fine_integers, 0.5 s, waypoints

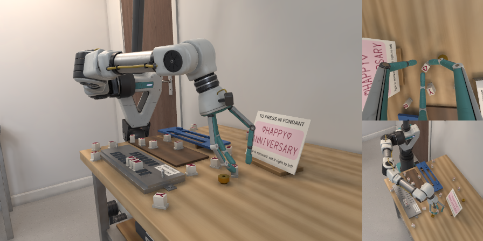R 854 -62 34, 23 25 -94, -64 -69 -34, 39, tips 0 -26 200, 23 13 200, -22 13 199. Camera 1302 -502 268, -84 52 -19, 53 85 -4
85363,-6160,3426,-26178,10277,-1754,3874,0,-2571,19954,2251,1299,19976,-2197,1318,19934

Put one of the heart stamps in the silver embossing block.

85376,-6136,2929,-26176,10287,-1750,3182,0,-2171,19954,1851,1049,19976,-1897,1068,19934
